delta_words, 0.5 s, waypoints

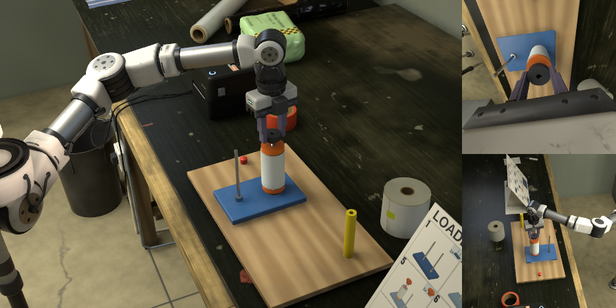R 52 793 1201, 0 100 1, 87 0 49, 40. Camera 995, -3 57 82, 100 6 0

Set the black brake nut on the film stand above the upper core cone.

R down 12 tipaway 0 close 39
